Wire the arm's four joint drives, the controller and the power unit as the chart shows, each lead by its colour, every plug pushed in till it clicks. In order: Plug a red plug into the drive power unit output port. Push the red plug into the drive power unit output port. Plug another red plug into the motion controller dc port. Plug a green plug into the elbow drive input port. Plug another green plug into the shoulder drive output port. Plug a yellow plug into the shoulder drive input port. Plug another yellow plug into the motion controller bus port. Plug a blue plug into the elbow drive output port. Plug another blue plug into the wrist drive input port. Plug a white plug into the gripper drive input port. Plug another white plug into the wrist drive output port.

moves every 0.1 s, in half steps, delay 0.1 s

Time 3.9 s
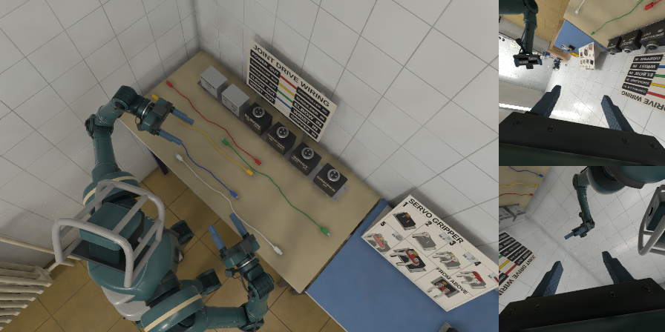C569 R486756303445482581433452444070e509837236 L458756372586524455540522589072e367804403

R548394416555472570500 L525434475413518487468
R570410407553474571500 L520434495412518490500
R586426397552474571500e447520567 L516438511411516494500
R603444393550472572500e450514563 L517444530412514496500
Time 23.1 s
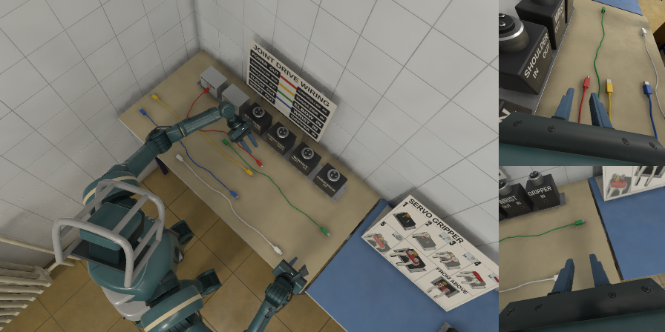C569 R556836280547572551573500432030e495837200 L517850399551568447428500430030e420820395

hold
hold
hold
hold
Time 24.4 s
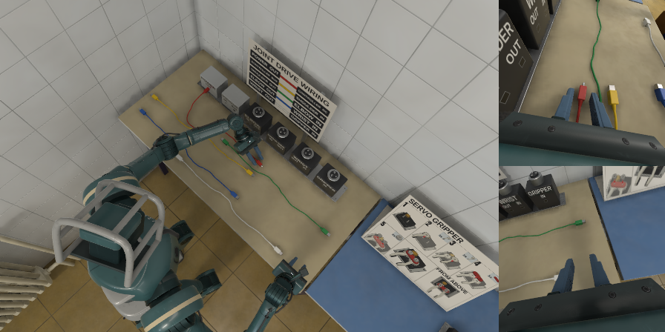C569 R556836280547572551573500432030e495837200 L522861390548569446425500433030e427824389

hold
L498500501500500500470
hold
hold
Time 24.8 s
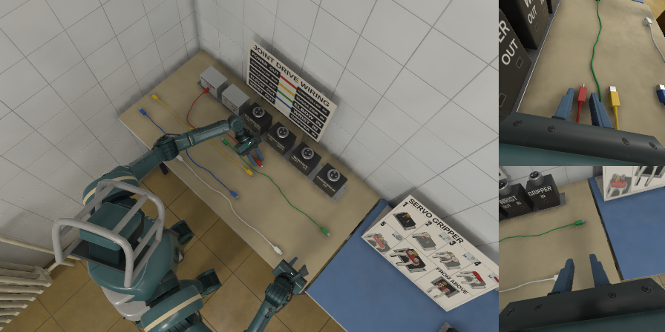C569 R556836280547572551573500432030e495837200 L523861390549569446425500433026e427824389

hold
hold
hold
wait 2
L485474518
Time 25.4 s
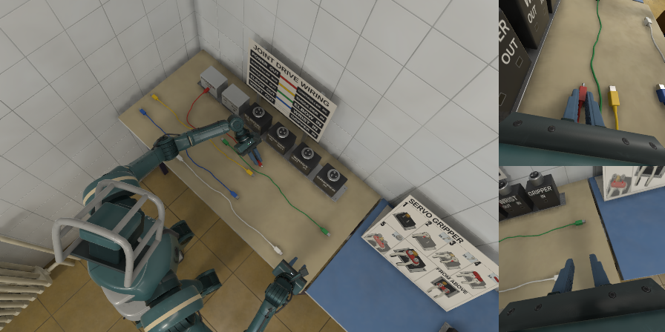C569 R556836280547572551573500432030e495837200 L522861390549569446425500433013e427824389

L470450537500496500500
L457430553500484500500e444484540
L453432556500470500500e423488541
L451454561500454500500
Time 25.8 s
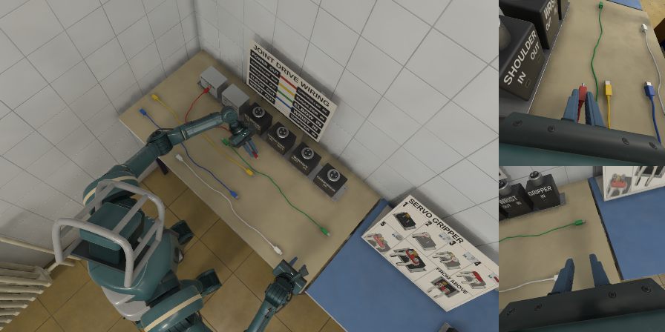C569 R556836280547572551573500432030e495837200 L516851398552569450431500428013e421822394

L452480563499442498500
L450498563499438498500
L449500562501436497500
L447502562500436500500
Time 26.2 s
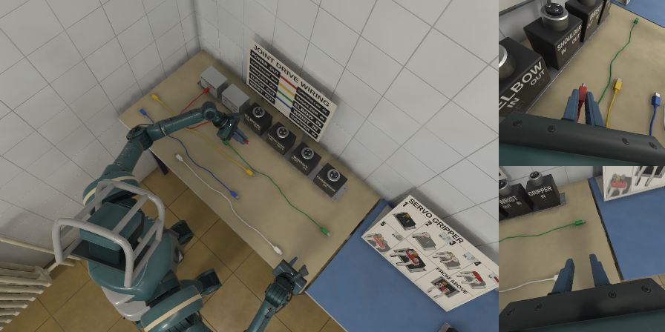C569 R556836280547572551573500432030e495837200 L505847410569568475465500406013e400822399

L447500562500436500500
L446500565500436500500
L445500563502436499500
L443502562500436500500
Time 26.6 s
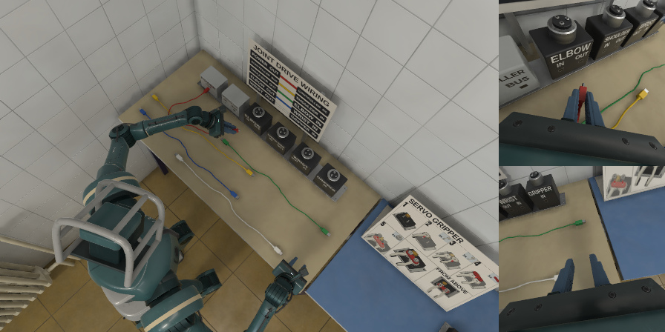C569 R556836280547572551573500432030e495837200 L494847424572568509511501401013e384821400

L441502562500436500500
L440502565500434500500
L443506568502436499500
L459516579500448500500
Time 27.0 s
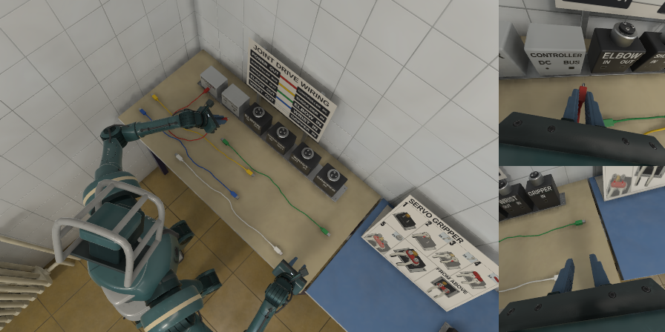C569 R556836280547572551573500432030e495837200 L482847437561568540555500416013e376820398

L478528585500460500500
L497528573500478500500
L506524549
L506512525
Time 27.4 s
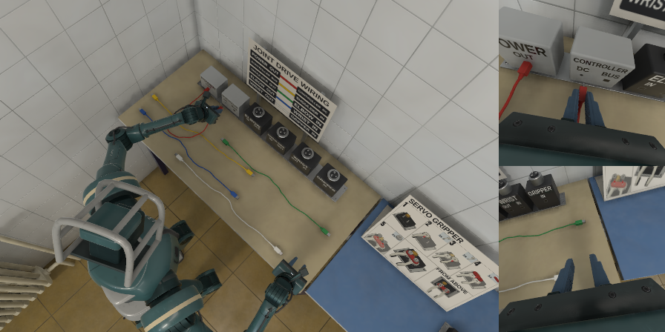C569 R556836280547572551573500432030e495837200 L478852452550568553573500432013e380824397

L503504508
hold
hold
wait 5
L503500503499500498500
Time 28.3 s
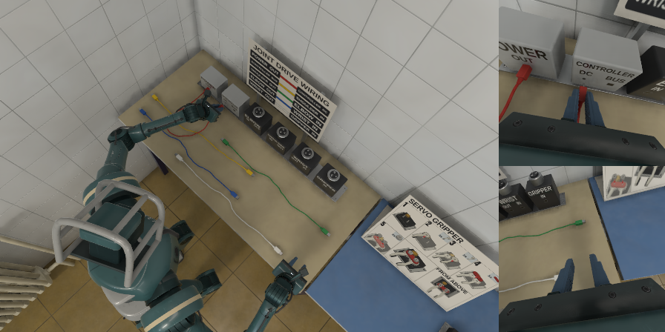C569 R556836280547572551573500432030e495837200 L479853454550568553573500431013e381824397

L504502507
L508502510497500499500
L510502511
L513500513
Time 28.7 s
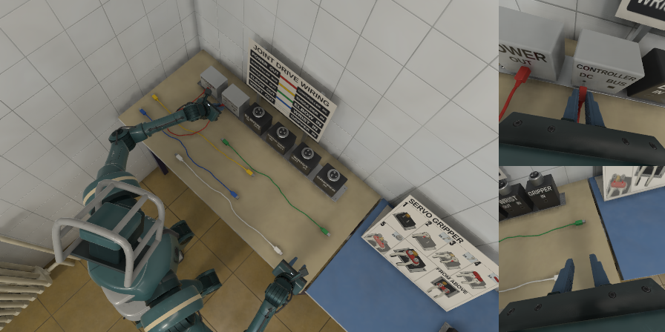C569 R556836280547572551573500432030e495837200 L480853456551568553573499431013e383824397

L512500511
L509500508
hold
hold
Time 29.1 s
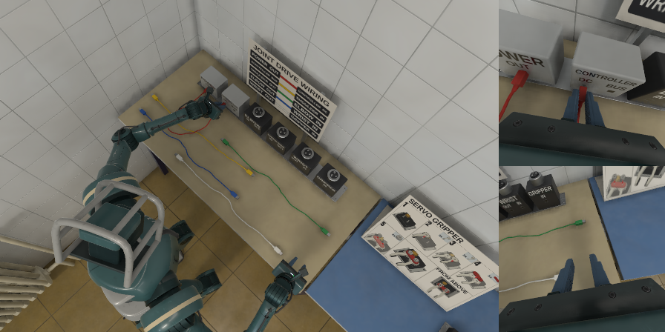C569 R556835280547572551573500432030e495837200 L481853457550569552573499431013e385824397

L507500508
L513500513
L513500514
L513500514
L513500513
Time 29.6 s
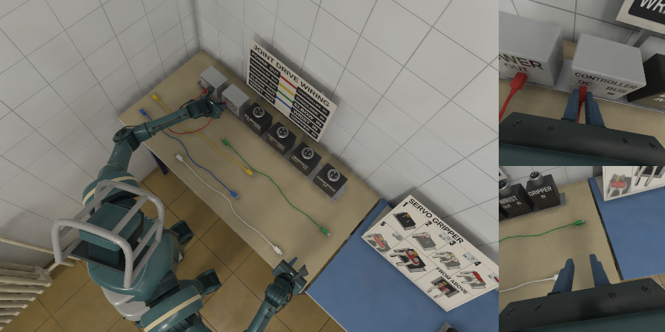C569 R556835280547572551573500432030e495837200 L482853458550569552573499431013e387824398

hold
hold
L504500505
L500500500
L499500498
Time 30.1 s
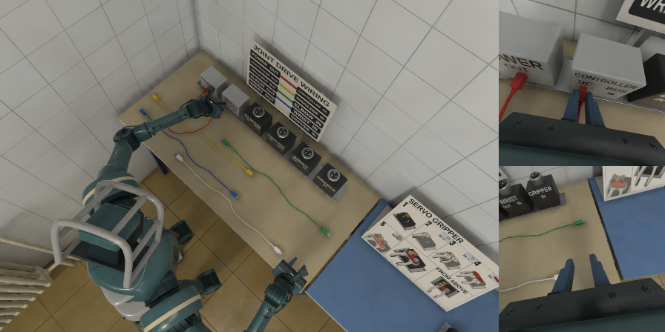C569 R556835280547572551573500432030e495837200 L482853458550569552573499431013e387824398

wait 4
L499500498
L499500496
hold
hold
L499500496500500500517
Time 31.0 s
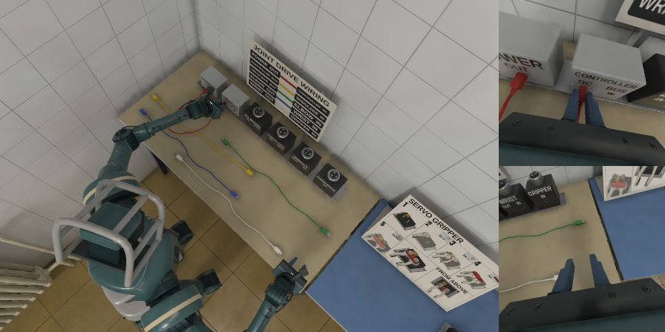C569 R556836280547572551573500432030e495837200 L482853458551568553573499432013e386825397

hold
hold
hold
hold
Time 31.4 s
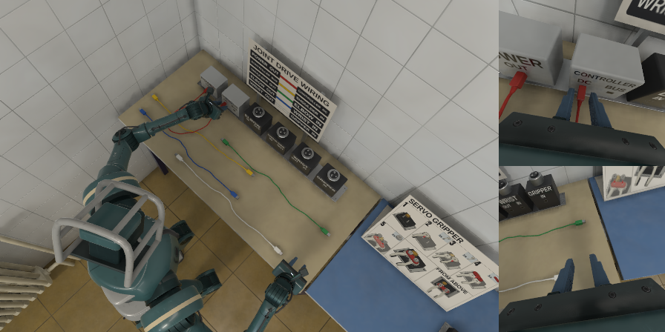C569 R556836280547572551573500432030e495837200 L482853457551568553573499432030e386825397

hold
L494490496
L488470489
L478456478
L468456467
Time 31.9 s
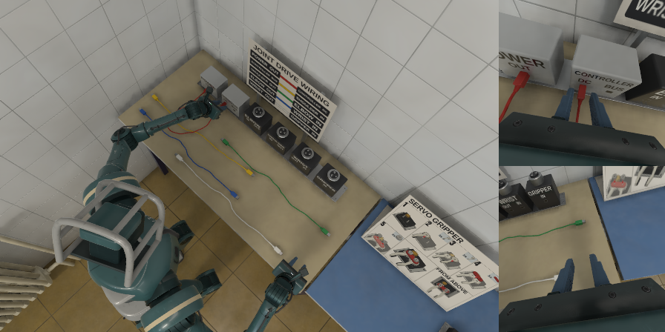C569 R556836280547572551573500432030e495837200 L481851456551568553573499432030e384824398

L466466463
L470478468
L480488477
hold
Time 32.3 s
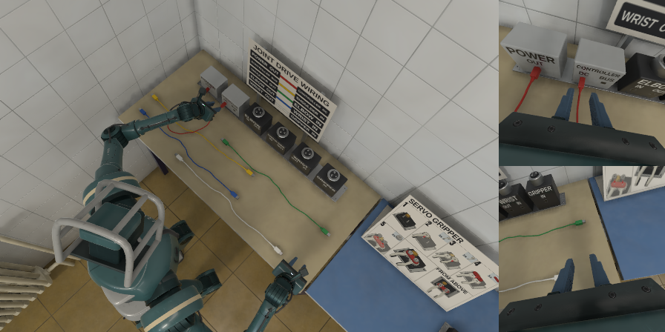C569 R556836280547572551573500432030e495837200 L474844449551568553573499432030e375820398

hold
L501500502
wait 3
L501500502
hold
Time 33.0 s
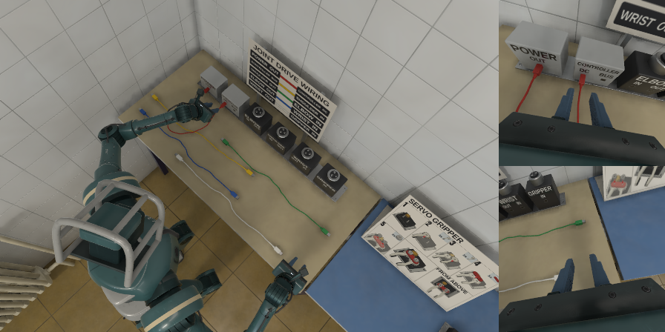C569 R556836280547572551573500432030e495837200 L473843448551568553573499431030e374819398

hold
L500500500
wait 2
B500497501
B500492504
L500498500 B501485508
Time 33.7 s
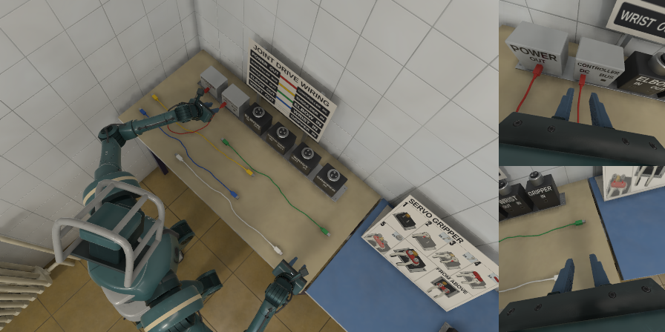C569 R556836280547572551573500432030e496837199 L473843448551568553573499432030e374819398

B502480510
B502475513
B502471515
B502467517
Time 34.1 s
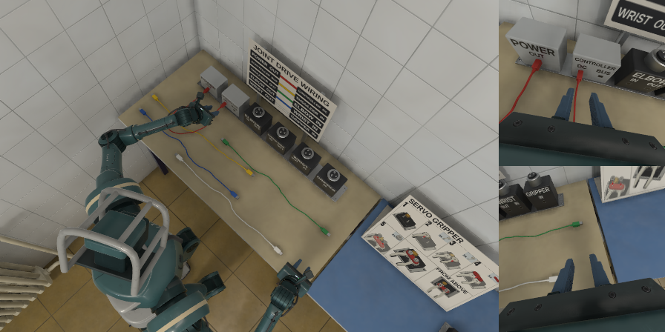C569 R561836278546572552575500434030e502837196 L473843444549568554575499434030e375819391

B503465517
B503463519
B503463519
B503463519
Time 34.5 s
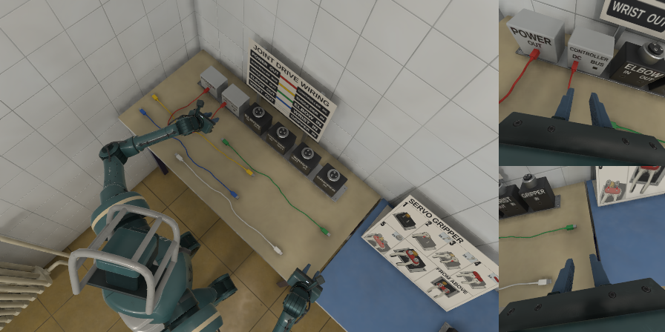C569 R569836274543572555578500438030e515837189 L473843435546568557578499437030e378819377

B503465518
B502467517
B502471515
B502475512
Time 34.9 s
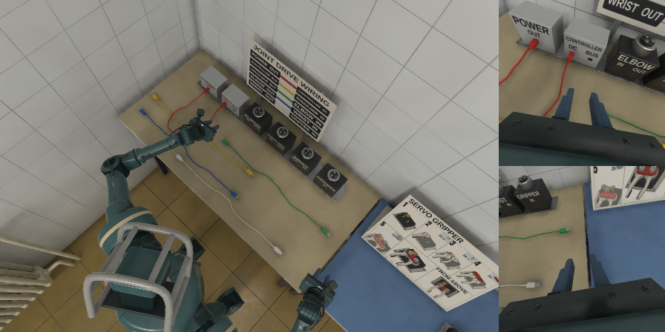C569 R578836270540572557582500442030e529837182 L473843426543568559581499442030e382819363

B501480510
B501485508
B500491505
hold
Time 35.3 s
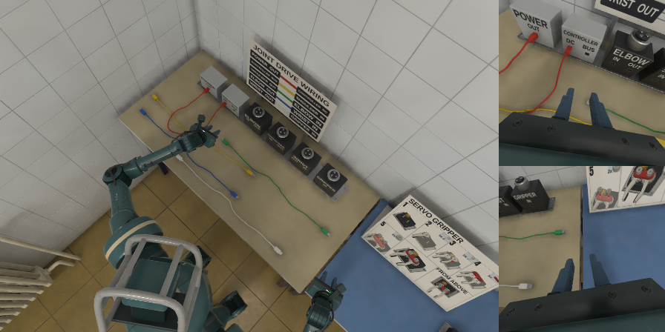C569 R584836268538572558583500445030e537837179 L474843420541568560583499444030e384819355

hold
hold
hold
hold
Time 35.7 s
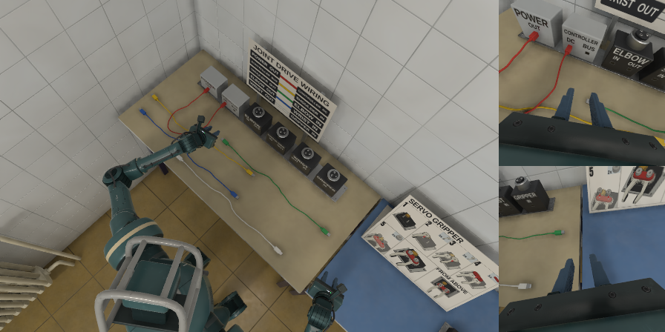C569 R584836268538572558584500445030e538837178 L474843420541568561583499445030e385819354

L508504497500482500500
L517508495500464500500
L527512490500448500500
L529512489500440502500
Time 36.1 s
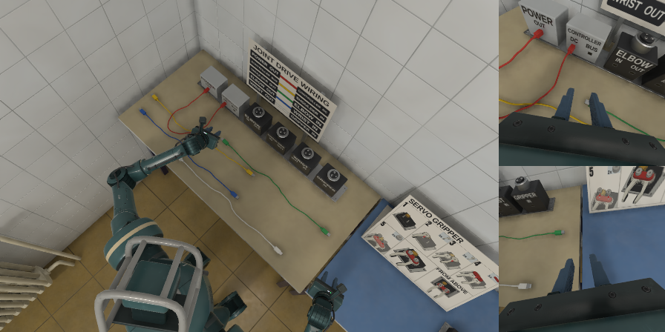C569 R584836268538572558584500445030e538837178 L475844419534568565589499455030e390823354

L530512487502436502500
L530512485502434502500
L530512483502434500500
L529512481500436500500
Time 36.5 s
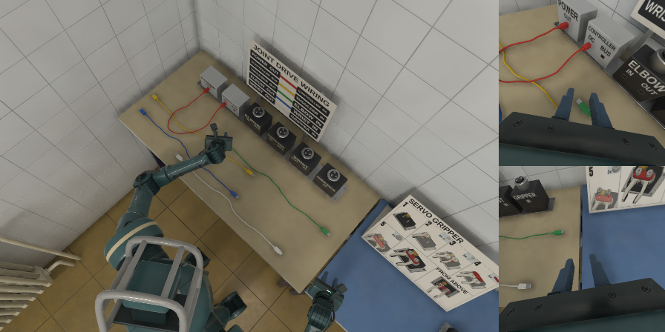C569 R584836268538572558584500445030e538837178 L481846417501568573600499499030e413831353

L531512479500436502500
L531512479500436502500
L531512479502438500500
L527510479502444500500
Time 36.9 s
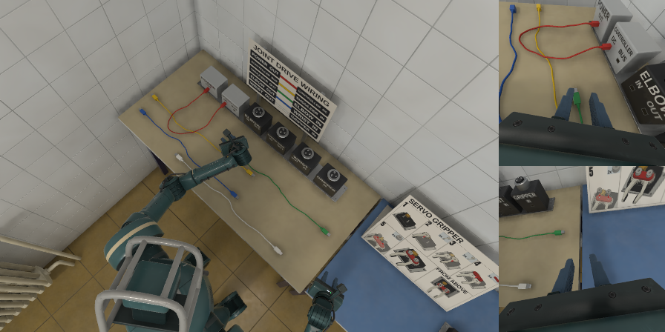C569 R584836268538572558584500445030e538837178 L488849413468569565590500544030e438830349

L520508483500458502500
L514506488500470500500
L507504495500484500500
hold
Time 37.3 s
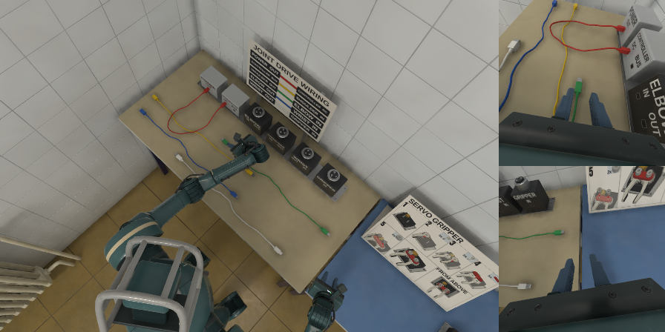C569 R584836268538572558584500445030e538837178 L492851410448568551570500571030e456822345

hold
hold
hold
L487518506500502500500
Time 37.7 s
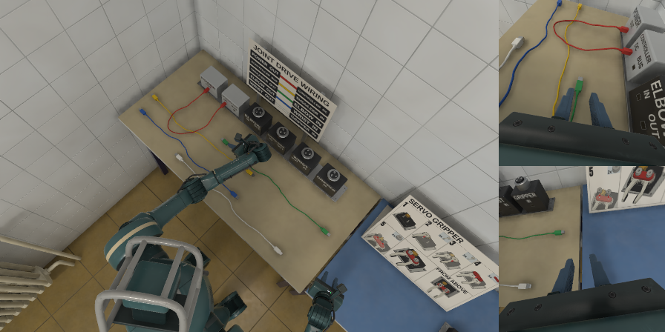C569 R584836268538572558584500445030e538837178 L493851410447568550568500573030e457821345

L474534514500504500500
L467544520
L469542523498502498500
L475536520e479508509
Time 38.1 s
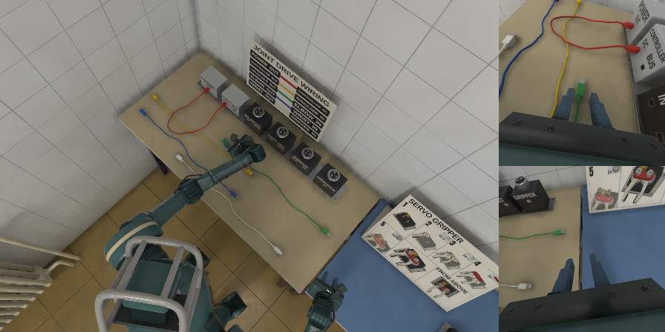C569 R584836268538572558584500445030e538837178 L488858413448568551570500572030e453825345

L482526515e485504508
L491512507e492502503
L498504502
hold
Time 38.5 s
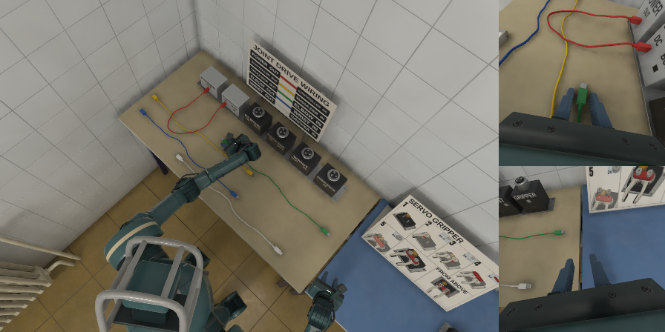C569 R584836268538572558584500445030e538837178 L484862415448569551570500571030e450826347

L502500500500500500470
hold
L500500500
hold
hold
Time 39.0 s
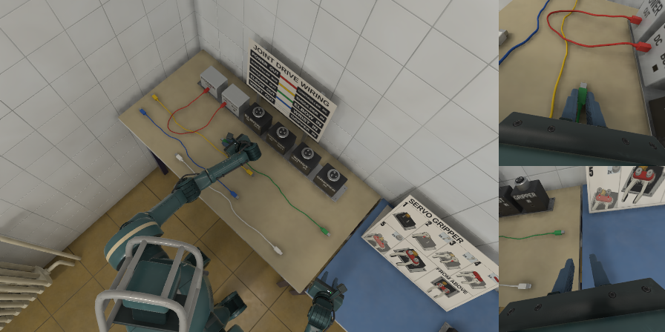C569 R584836268538572558584500445030e538837178 L485862415448569551570500571016e450826347

hold
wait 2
L518476483
L534450470500504500500
L538436474502520500500
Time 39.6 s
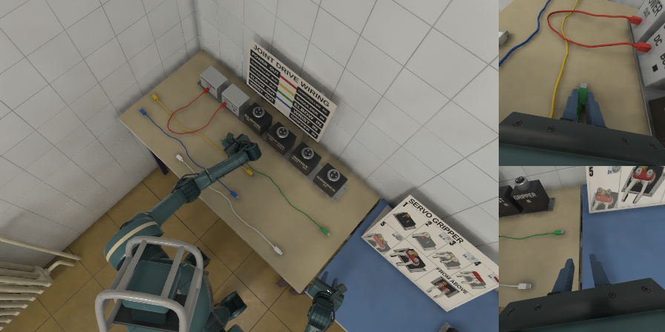C569 R584836268538572558584500445030e538837178 L486861414448569551570500572015e450825346

L529442491500536500500
L518462509498550500500
L515480518500560500500
L512494522500564500500e422520521
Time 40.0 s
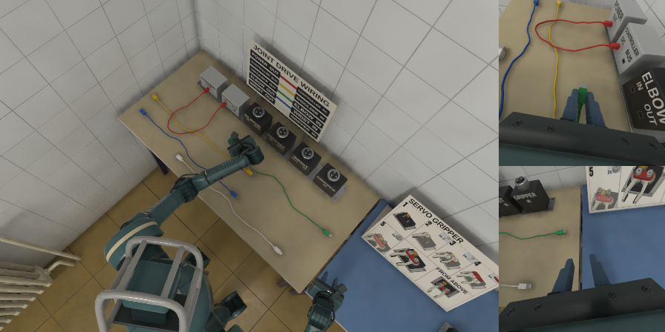C569 R584836268538572558584500445030e538837178 L492849412462569562585500553015e446827348

L512498522500566500500
L512500522500564500500
L511502520498564500500
L509502521498564500500
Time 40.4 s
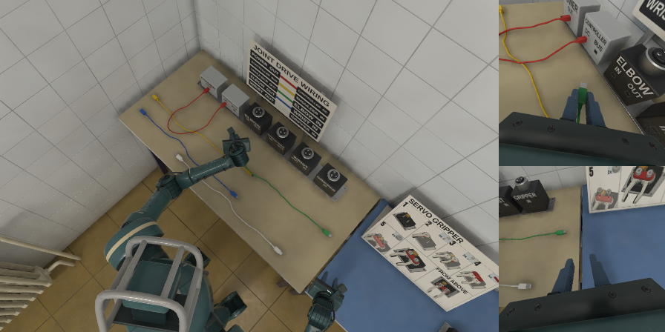C569 R584836268538572558584500445030e538837178 L495848416494568573600500509015e430831351

L509502521500566498500
L511504520500566498500
L513508520498564500500
L516514524498560500500e456470519
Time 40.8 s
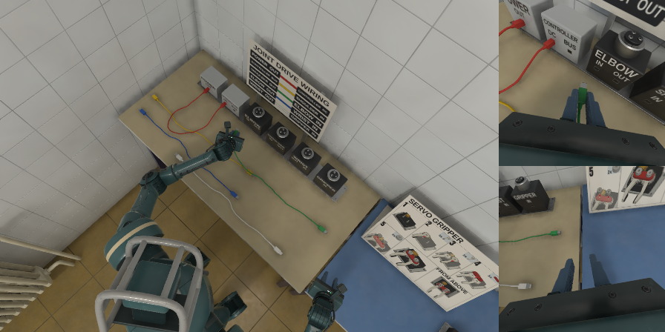C569 R584836268538572558584500445030e538837178 L497849420528568568593500462015e415830354

L519518529500554498500
L521520533500534498500
L523522531
L515516518
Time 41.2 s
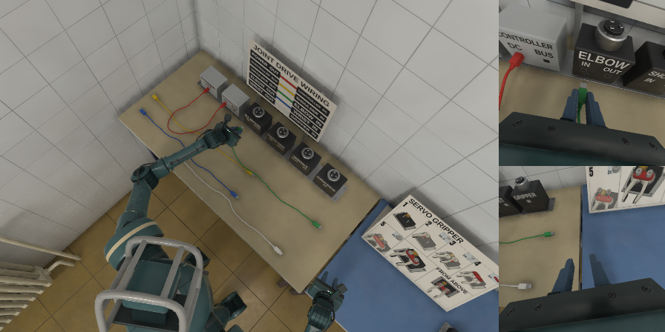C569 R584836268538572558584500445030e538837178 L501852426550568553573499432015e410825357

L505506507
hold
hold
hold
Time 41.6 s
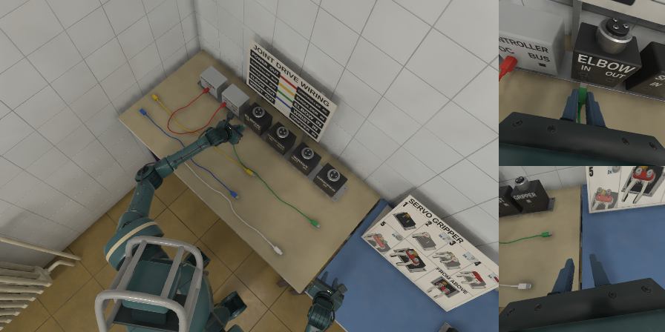C569 R584836268538572558584500445030e538837178 L503854428551568553573499431015e413825358

hold
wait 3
L505498507
L509498517
L511498518498502500500
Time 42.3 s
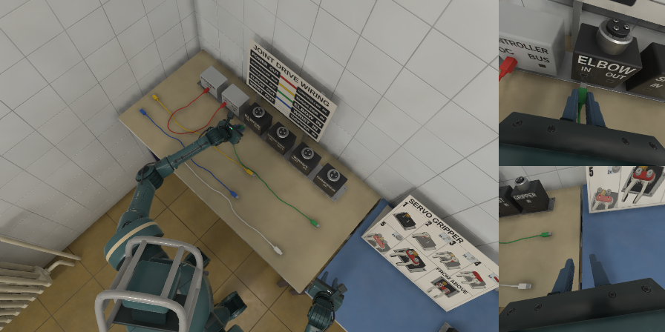C569 R584836268538572558584500445030e538837178 L504853429551568553573499431015e413824358

L512498514
L512498514500500500500
L512500512
L508500509
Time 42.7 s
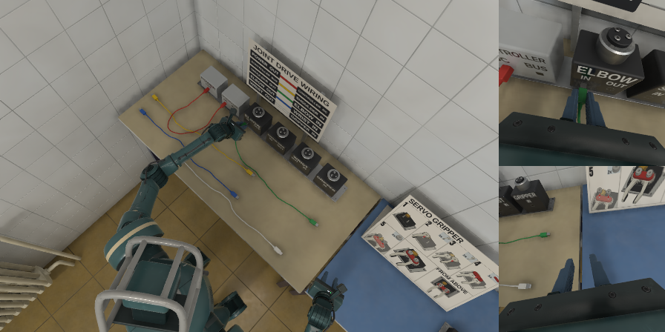C569 R584836268538572558584500445030e538837178 L506853433551569552572499431015e418823359

hold
hold
hold
L507500507
L512500510
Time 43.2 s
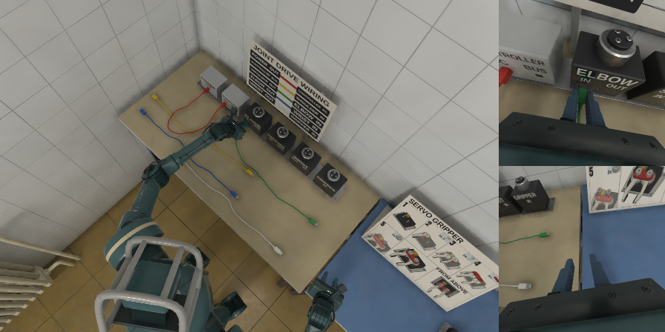C569 R584836268538572558584500445030e538837178 L507853433551569552572499431015e419823359

L512500512
L514500514
hold
hold
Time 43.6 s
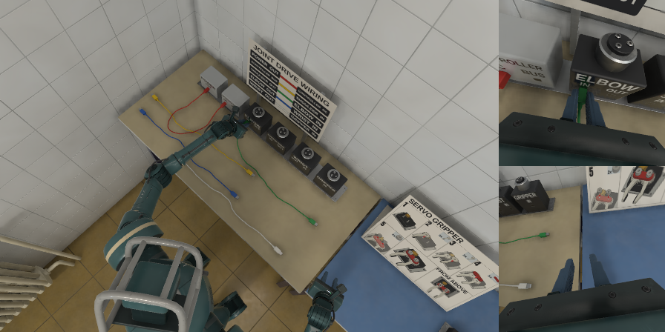C569 R584835268538572558584500445030e538837178 L508853435550569552572499431015e422822359

hold
L509500509
L512500510
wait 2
L505500503
L500500498
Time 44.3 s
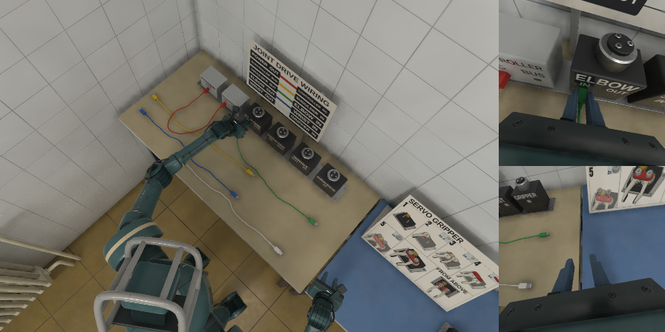C569 R584835268538572558584500445030e538837178 L508853435550570552572499431015e423822359

L499500496
hold
hold
L500500498500502500515
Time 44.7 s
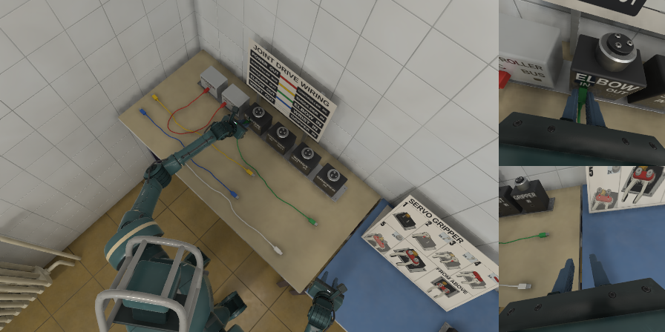C569 R584836268538572558584500445030e538837178 L508853435551568553573499431015e421822359

hold
hold
hold
L497494496
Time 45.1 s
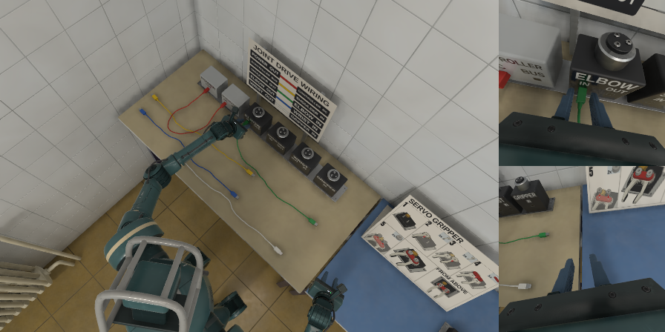C569 R584836268538572558584500445030e538837178 L508853434551568552572499431030e421822359

L485472484
L467450469
L439454445
L417472426
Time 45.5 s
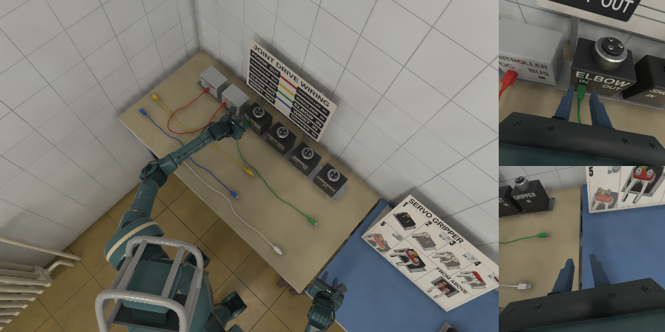C569 R584836268538572558584500445030e538837178 L504848431551568552572499431030e416822359

L408486417
L410488419
L426490431
L445494448e425462488
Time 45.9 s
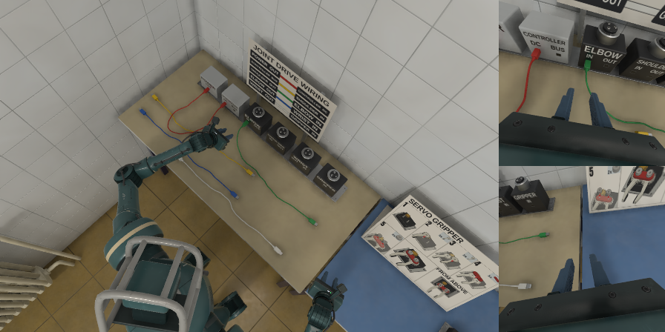C569 R584836268538572558584500445030e538837178 L487843415551568552572500431030e391820356

L471498470e459474494
Le484488499
hold
hold
